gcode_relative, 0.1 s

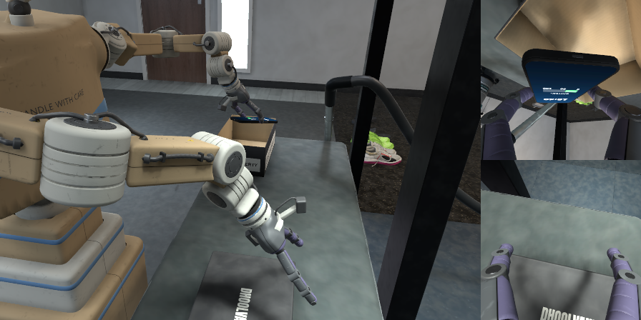R 611 -84 228, 61 14 -78, 18 -98 -4, 126, tips 0 -75 146, 0 74 147. L 410 590 286, 40 40 -83, -79 61 -9, 74, tips 0 45 146, 0 -46 146. Camera 574 -642 719, -15 89 -44, 99 17 2

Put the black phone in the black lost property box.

T1 G91 G1 X4.9 Y-6.7 Z-9.3 A-0.5 B1.2 C-1.6 S126.1
T2 G91 G1 X-4.3 Y19.4 Z-4.0 A1.1 B0.6 C4.0 S59.2
